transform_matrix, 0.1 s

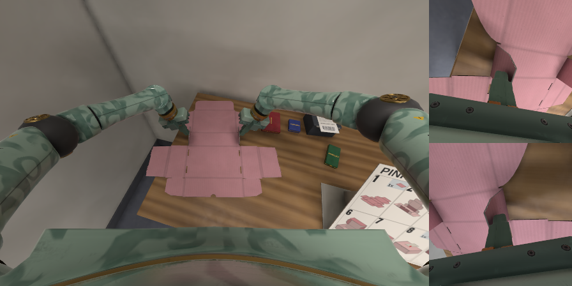R 535 -122 863, 0 33 -94, -1 -94 -33, 0. L 536 126 865, 0 -35 -94, -1 -94 35, 0. Base. Head 0 57. Camera 112 0 1436, 54 0 -84, 0 -100 0
right matrix: 1.000 -0.008 0.003 0.535 -0.009 -0.943 0.332 -0.122 0.000 -0.332 -0.943 0.863; gripper: 0.000
left matrix: 1.000 -0.006 0.004 0.536 -0.004 -0.938 -0.347 0.126 0.006 0.347 -0.938 0.865; gripper: 0.000
base: 0.000 0.000 0.000
head: 0.002 1.000

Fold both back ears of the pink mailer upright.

right matrix: 1.000 -0.009 0.003 0.537 -0.009 -0.940 0.340 -0.095 -0.001 -0.340 -0.940 0.854
left matrix: 1.000 -0.006 0.003 0.536 -0.004 -0.935 -0.355 0.099 0.005 0.355 -0.935 0.855
head: 0.004 1.000
